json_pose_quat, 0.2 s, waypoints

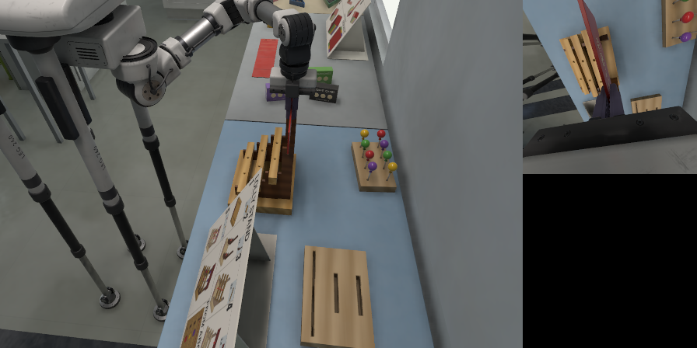R 665 -30 282, 0 -1 -100, 100 6 0, 3. Base. Camera 733 -815 856, -13 69 -71, 98 18 -1
{"arm": {"position": [0.665, -0.030, 0.282], "rotation": [0.002, 0.684, 0.729, -0.002], "gripper": 0.003}, "base": [0.000, 0.000, 0.000]}

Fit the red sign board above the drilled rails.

{"arm": {"position": [0.665, -0.030, 0.277], "gripper": 0.000}}
